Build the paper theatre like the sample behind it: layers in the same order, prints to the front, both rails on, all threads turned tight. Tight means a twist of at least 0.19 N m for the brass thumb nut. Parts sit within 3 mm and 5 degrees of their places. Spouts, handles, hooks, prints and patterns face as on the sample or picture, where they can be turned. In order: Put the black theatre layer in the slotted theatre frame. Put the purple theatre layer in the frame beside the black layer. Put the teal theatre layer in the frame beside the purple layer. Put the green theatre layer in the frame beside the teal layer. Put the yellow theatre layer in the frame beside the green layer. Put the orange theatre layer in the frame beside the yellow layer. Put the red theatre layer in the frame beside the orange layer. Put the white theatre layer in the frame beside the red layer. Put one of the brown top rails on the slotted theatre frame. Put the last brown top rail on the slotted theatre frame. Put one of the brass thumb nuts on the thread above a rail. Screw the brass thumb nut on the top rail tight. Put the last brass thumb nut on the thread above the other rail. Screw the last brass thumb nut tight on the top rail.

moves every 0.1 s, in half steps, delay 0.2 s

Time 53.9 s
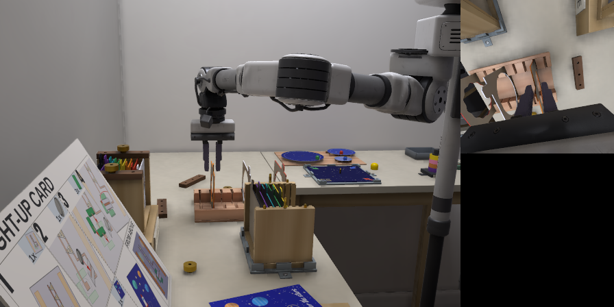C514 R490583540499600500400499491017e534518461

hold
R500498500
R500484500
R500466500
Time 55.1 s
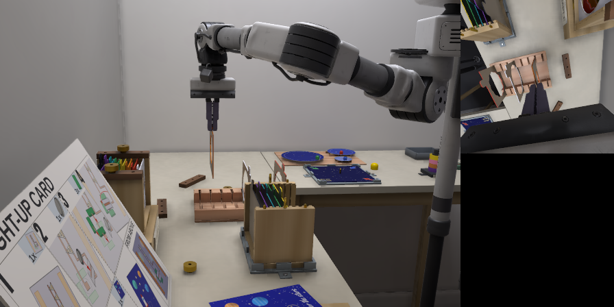C514 R490550539499600500400499491002e539501462

R556464415
R562484409
R563496408
R563500408e579524429
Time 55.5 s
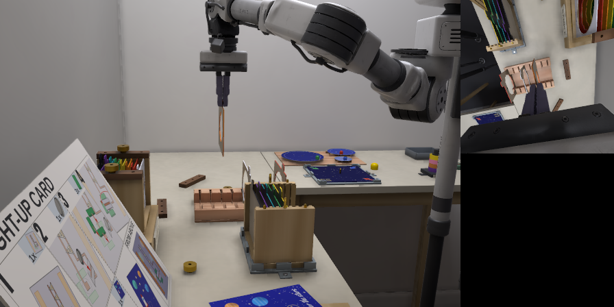C514 R501538522498600501400498491002e552498448

R563500408
R562502406
R562502406e612496449
R563502408e617494457
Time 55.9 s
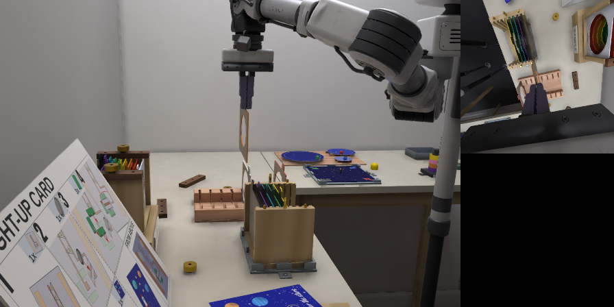C514 R515538502498600501400498490002e571503434

R565500410e620496467
R559508415e617500476
R544524434e588512484
R530542456e553528487
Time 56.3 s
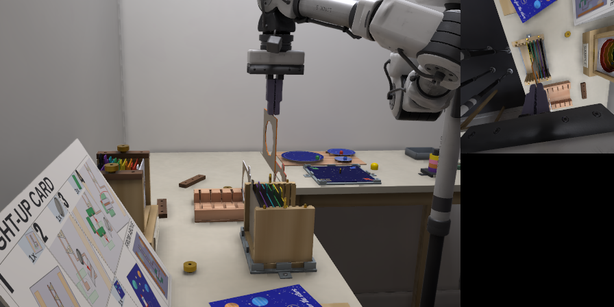C514 R528538483498600500400498491002e597502426

R513548478
R503544493
R500526500
R500510500
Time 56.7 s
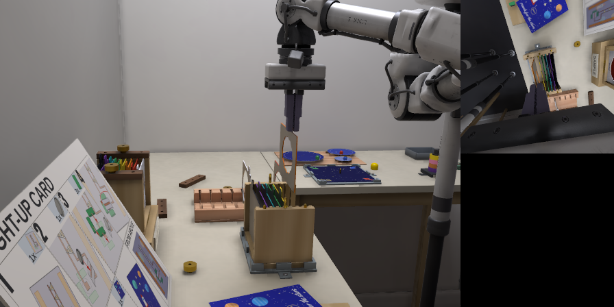C514 R532546477499600500400499491002e604507424

hold
hold
hold
R501506502
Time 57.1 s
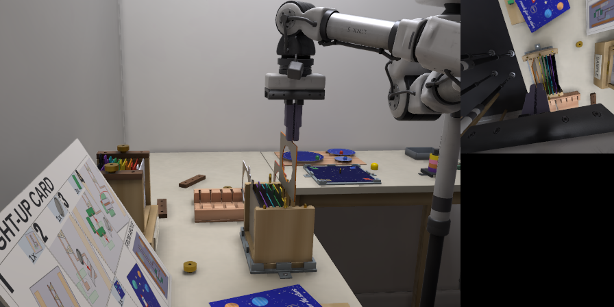C514 R532549477499600500400499491002e604508424

R501514502
R500518500
R499518498
R500524500
R500534500
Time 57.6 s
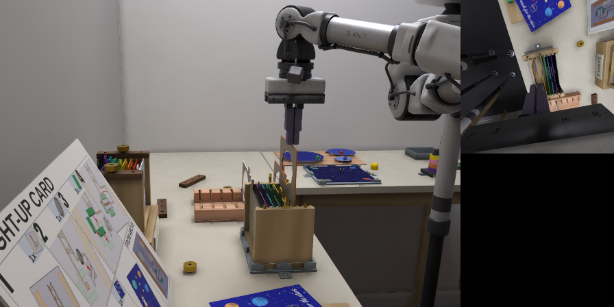C514 R532552477499600500400499491002e604510423

R500550500
R500564500
R500574500
R500576500
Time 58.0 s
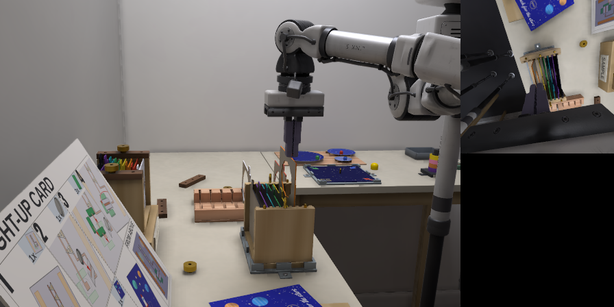C514 R532561477499600500400499491002e605515422

R498566501
R500554500
R500538500
R500522500
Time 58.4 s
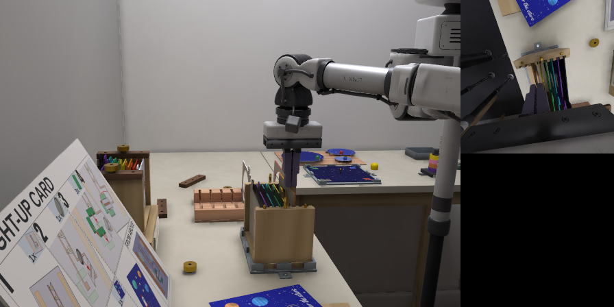C514 R532577477499600500400499491002e604522421

R500510500
R500504500
hold
hold
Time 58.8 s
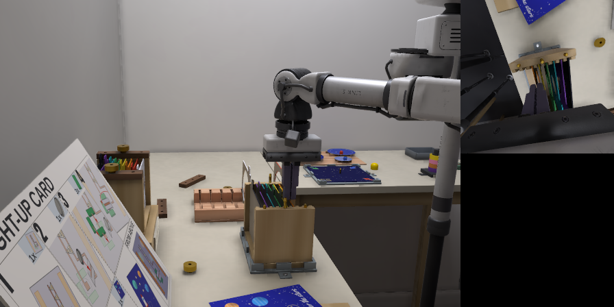C514 R532580477498600500400498490002e605523421

R500504500500500500516
hold
hold
hold
hold
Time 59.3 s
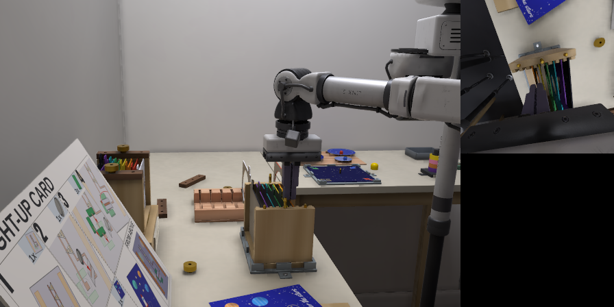C514 R532580477498600500400498490018e605523421

hold
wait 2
R500486500
R500468500
R500450504
